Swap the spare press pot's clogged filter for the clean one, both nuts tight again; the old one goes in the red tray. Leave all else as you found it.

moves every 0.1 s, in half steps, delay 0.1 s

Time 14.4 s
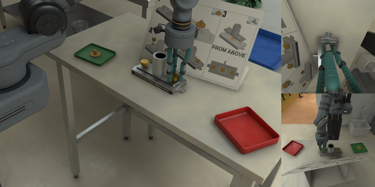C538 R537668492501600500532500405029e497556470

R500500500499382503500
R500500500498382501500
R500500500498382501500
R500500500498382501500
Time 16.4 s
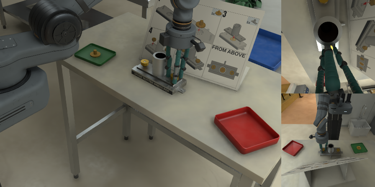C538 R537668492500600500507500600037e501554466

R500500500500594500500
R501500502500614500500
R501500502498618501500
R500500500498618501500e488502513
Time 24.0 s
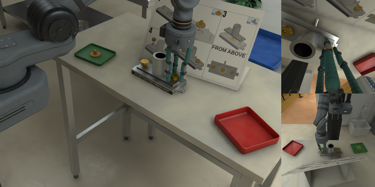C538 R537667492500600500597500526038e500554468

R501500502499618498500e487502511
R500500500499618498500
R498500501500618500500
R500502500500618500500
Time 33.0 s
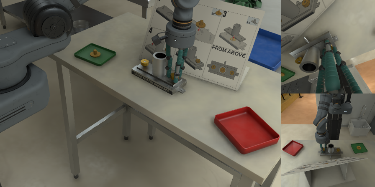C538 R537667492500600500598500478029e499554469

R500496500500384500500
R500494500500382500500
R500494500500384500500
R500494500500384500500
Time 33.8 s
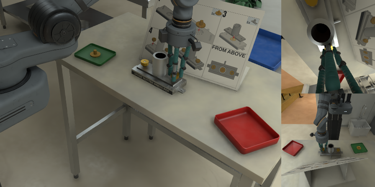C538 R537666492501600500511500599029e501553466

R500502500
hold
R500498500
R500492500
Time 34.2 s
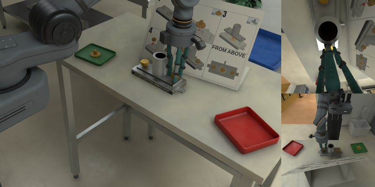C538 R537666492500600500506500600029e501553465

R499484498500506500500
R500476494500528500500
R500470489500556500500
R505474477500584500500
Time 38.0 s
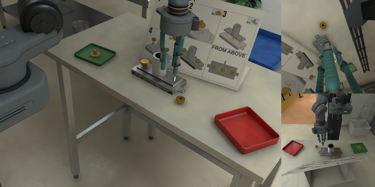C538 R529650487500600500435500424038e483542468

R446468581500604500500
R447472583500602500500
R448478580500602500500
R456494569500602500500
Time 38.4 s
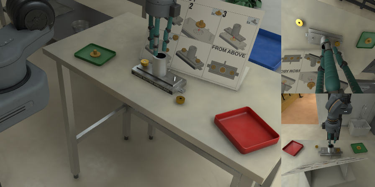C538 R517643505501600500400501491038e472542477

R466508553500600500500
R478520533500586500500
R491524516500566500500
R498520505500538500500
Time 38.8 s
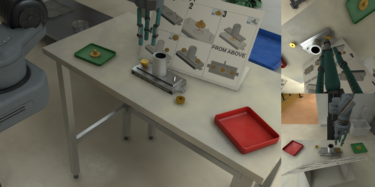C538 R510645515500600500417501556038e469546483

hold
R500502500
hold
hold
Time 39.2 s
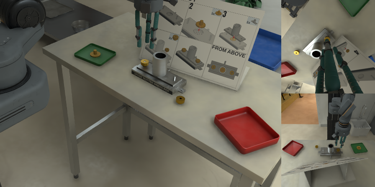C538 R510647515500600500423500564038e469546483

hold
hold
R500516500500504500500
R500536500500508500500
R500560500500510500500
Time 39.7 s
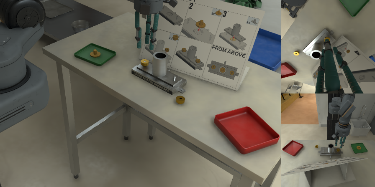C538 R510651515500600500425500566038e469548484

R500576500500512500500
R500576500502512499500
R501560502502508499500
R500536500
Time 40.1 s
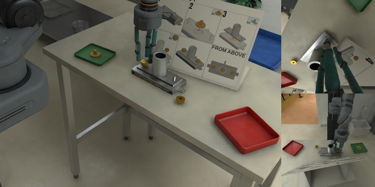C538 R510666515500600500431500572038e473557487

R502516499
hold
R500500500
hold
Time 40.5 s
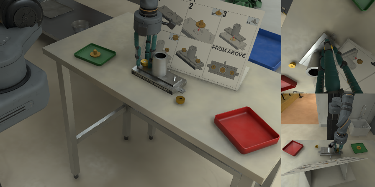C538 R510668515500600500431500572038e473558487

R500500500500502500462
R500500500
R500500500500500500500
hold
hold
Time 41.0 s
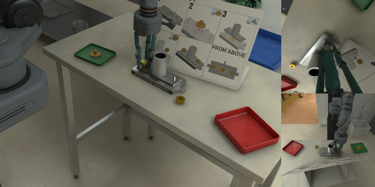C538 R510668515500600500431500573031e473558487

hold
hold
hold
hold
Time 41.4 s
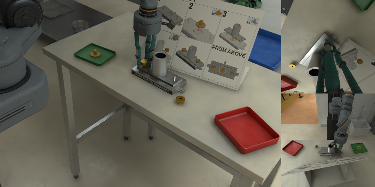C538 R510668515500600500431500573030e473558487

hold
R501500502500450500500
R501500502500402500500
R501500502500384500500
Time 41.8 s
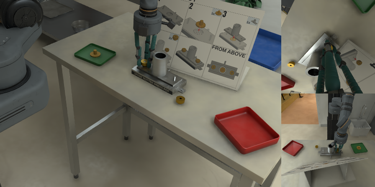C538 R510668515500600500415500553030e474557487

R501500502502382499500
R501500502502380499500
R501500502500382500500
R501500502501382502500
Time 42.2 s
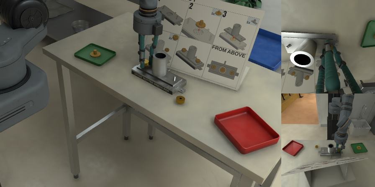C538 R510668515500600500405500468030e476555487

R503500501501382502500
R501500502501382502500
R500500500501382502500
R500500500501382502500
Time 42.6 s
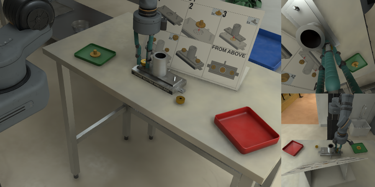C538 R510668515501600500464500407030e478553487

R500500500501382502500
R500500500501382502500
R500500500501380502500
R500500500499382503500
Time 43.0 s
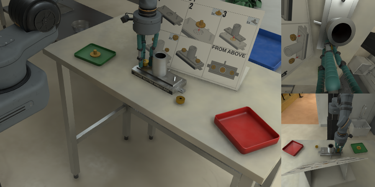C538 R510668515501600500550500413030e480552486

R500500500499382503500
R500500500499382503500
R500500500498382501500
R499500498500382500500
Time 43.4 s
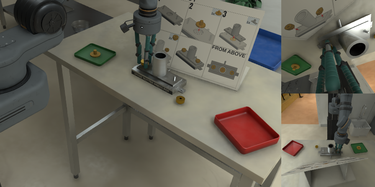C538 R510668515500600500599500484030e482551485

R499500498500382500500
R499500498500382500500
R499500498500380500500
R499500498500382500500
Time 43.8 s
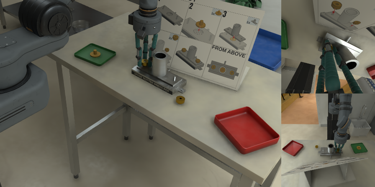C538 R510668515500600500575499566030e483551484

R499500498500382500500
R499500498500382500500
R499500498500390500500e500500500
R499500498500430500500
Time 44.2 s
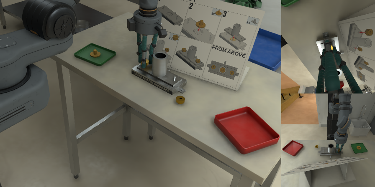C538 R510668515500600501497499600030e484551483

R499500498500476500500
hold
hold
R499500498500500500510
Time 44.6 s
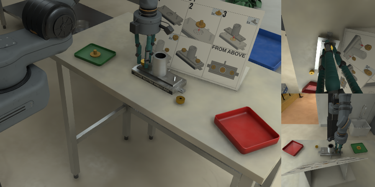C538 R510668515500600501477500597030e484551483

R499500498500500500507
hold
hold
R500500500500508500500
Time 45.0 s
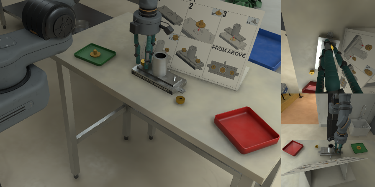C538 R510668515500600500476500597037e484551483

R500500500500550500500
R501500502500594500500
R501500502500612500500
R500500500498618501500
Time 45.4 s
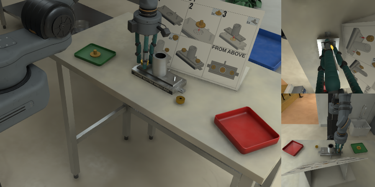C538 R510668515500600501523499597037e483551484

R500500500498618501500
R500500500499618498500
R500500500499618498500
R500500500500618500500
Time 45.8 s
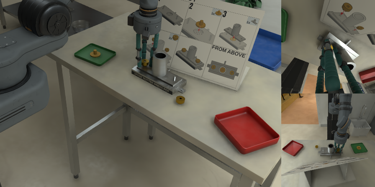C538 R510668515500600500589500545037e482551485

R501500502500620500500
R501500502500618500500
R500500500500618500500
R500500500500618500500
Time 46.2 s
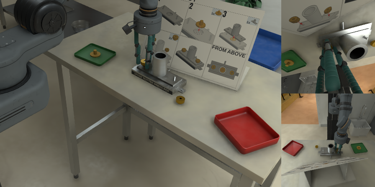C538 R510668515500600500591500458037e481552486

R500498500499618498500
R500498500499618498500
R499500503500618500500
R501500502500618500500
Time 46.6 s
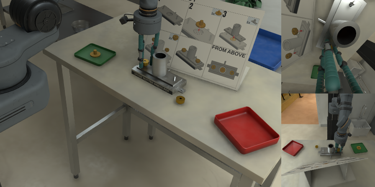C538 R510668515500600500525500403037e479553486

R500500500500620500500
R500500500500618500500
R500500500498618501500
R500500500497618499500
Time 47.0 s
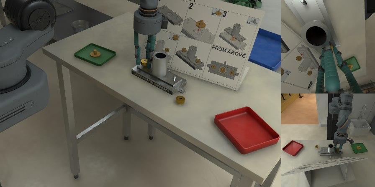C538 R510668515499600501441500420037e477554487

R501500502499618498500
R498500501499618498500
R500500500500618500500
R500500500500618500500
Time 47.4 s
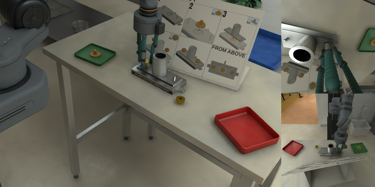C538 R510668515500600500400500495037e475556487

R500500500498618501500e485514501
R500500500497610499463
R500500500499568498500
R500500500500524500500
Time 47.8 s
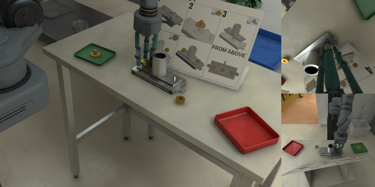C538 R510668515500600500428500569034e473558487

hold
R501500502
hold
hold
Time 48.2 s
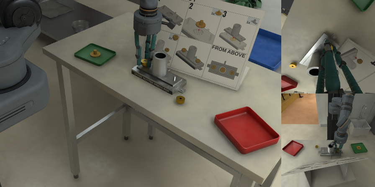C538 R510668515500600500431500573030e473558487

hold
R501500502499492498500
R501500502500450500500
R501500502500406500500
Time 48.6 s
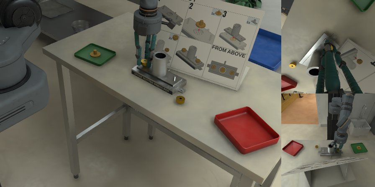C538 R510668515500600500426500568030e473558487

R501500502500386500500
R501500502500382500500
R501500502500380500500
R501500502500382500500
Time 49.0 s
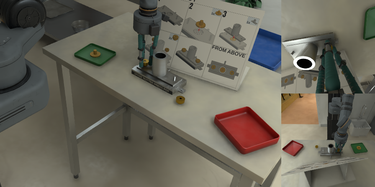C538 R510668515500600500400500490030e475556487

R501500502501382502500
R501500502501382502500
R501500502501380502500
R500500500501382502500
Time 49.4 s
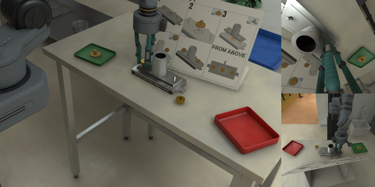C538 R510668515501600500445500417030e477554487

R500500500501382502500
R500500500501382502500
R500500500501382502500
R500500500501382502500
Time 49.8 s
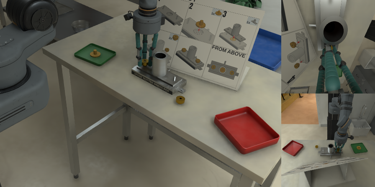C538 R510668515501600500530500405030e479552486

R500500500499384503500
R500500500499382503500
R500500500499380503500
R500500500500382500500
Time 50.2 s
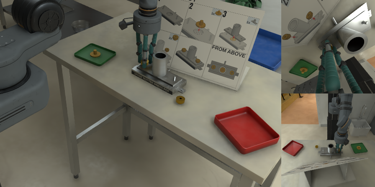C538 R510668515500600500593500463030e481551486

R500500500500382500500
R500500500500382500500
R500500500500382500500
R500500500500382500500
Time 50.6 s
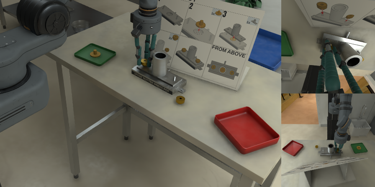C538 R510668515500600500587499549030e483551484

R500500500500382500500
R500500500500382500500
R500500500500382500500
R500500500500388500500
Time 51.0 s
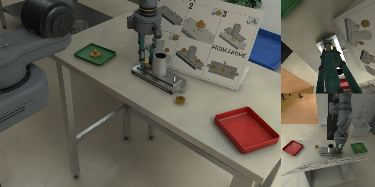C538 R510668515500600500518499598030e484551483

R500500500500430500500
hold
hold
hold
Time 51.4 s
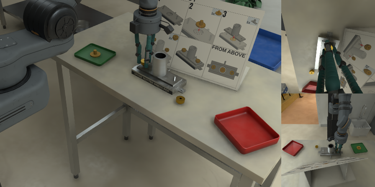C538 R510668515500600500476500597030e484551483

R500500500500500500510
R500500500500500500507
hold
hold
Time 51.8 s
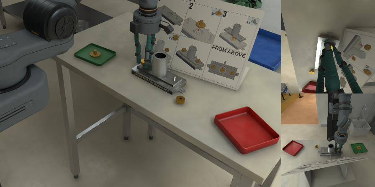C538 R510668516500600501476500597037e484551483

R502500499500526500500
R500500500500574500500
R500500500498608501500
R498500501498616501500
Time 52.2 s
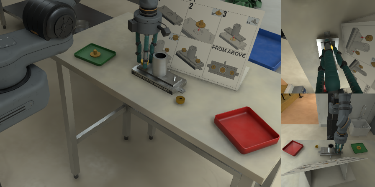C538 R510668515500600500523500597037e484551483

R500500500500618500500
R500500500499618498500
R500500500499618498500e487500511
R498500501500618500500
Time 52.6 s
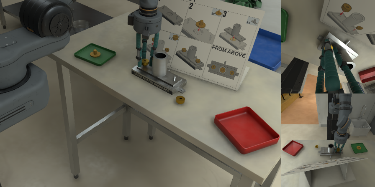C538 R510668515500600500590500544037e482551485

R498500501500618500500
R502500499500618500500
R502500499500618500500
R500500500500618500500
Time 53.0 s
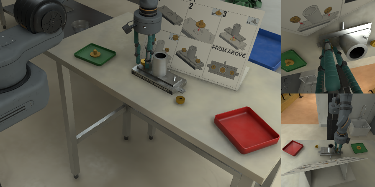C538 R510668515500600501591501458037e481551486

R499500503497618499500
R501500502497618499500
R500500500499618498500
R499500498500618500500
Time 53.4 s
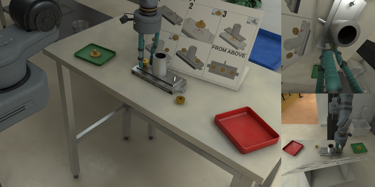C538 R510668515500600500525500403037e479552487

R500500500500618500500
R501500502499618498500
R500500500499618498500
R500500500499618498500
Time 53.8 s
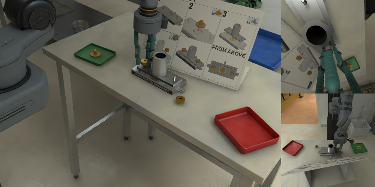C538 R510668515500600500441500419037e477554487

R500500500500618500500
R500500500500618500500
R500500500500620500500e485514501
R500500500497618499500
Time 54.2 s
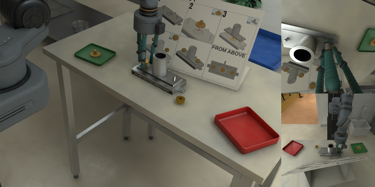C538 R510668515500600501400500495037e475556487

R498500501497618499500
R501500502499618498500
R502500499500592500463
R500500500500544500500
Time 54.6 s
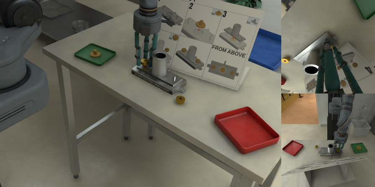C538 R510668515500600500428500569037e473558487

hold
hold
hold
hold
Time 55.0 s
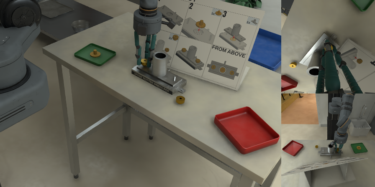C538 R510668515500600500431500573030e473558487

hold
hold
R501500502500474500500
R501500502500426500500
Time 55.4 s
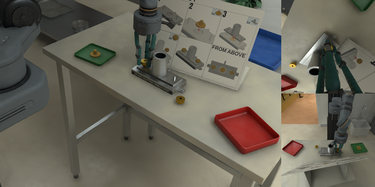C538 R510668515500600500426500567030e473558487

R501500502500392500500
R501500502500382500500
R501500502500382500500
R501500502500384500500
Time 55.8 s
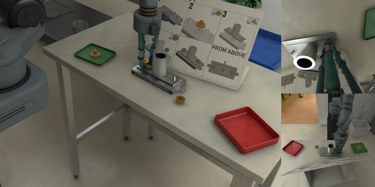C538 R510668515500600500401500490030e475556487

R501500502500382500500
R500500500501380502500
R500500500501380502500
R500500500500382500500
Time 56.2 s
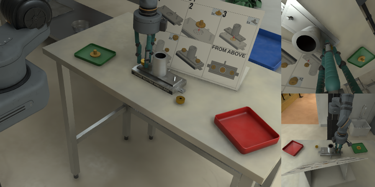C538 R510668515500600500445500416030e477554487

R500500500501384502500
R500500500501382502500
R500500500501382502500
R500500500501382502500
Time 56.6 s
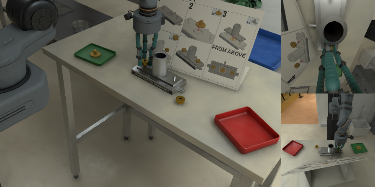C538 R510667515500600500530500404030e479552487

R500500500501382502500
R500500500501382502500
R500500500501380502500
R500500500500382500500
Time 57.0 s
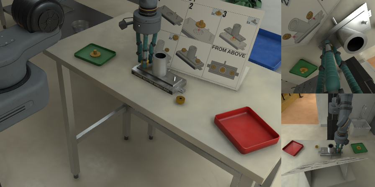C538 R510667515500600500593500463030e481551486

R500500500500382500500
R500500500498382501500
R500500500498382501500
R500500500500382500500
